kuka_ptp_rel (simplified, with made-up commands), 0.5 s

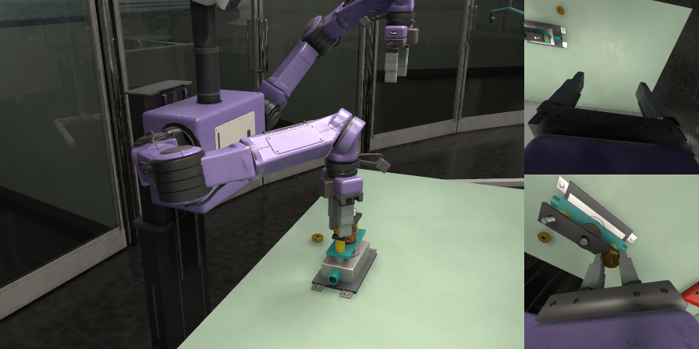R joints 105 46 86 107 -40 -114 -130, 474 -159 132, 0 0 -100, 75 -67 0, 29. L joints 153 34 54 75 9 -139 86, 474 242 393, 0 0 -100, 0 100 0, 94. Torso joints 683. Base. Camera 793 -1079 609, -45 82 -35, 88 47 -3

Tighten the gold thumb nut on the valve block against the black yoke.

R: PTP_REL {A1 9.54, A2 -1.71, A3 -11.17, A4 -0.13, A5 1.40, A6 8.19, A7 51.86}
R: GRIP(19.1)
L: PTP_REL {A1 -0.05, A2 -0.07, A3 0.02, A4 -0.03, A5 -0.02, A6 0.04, A7 0.01}
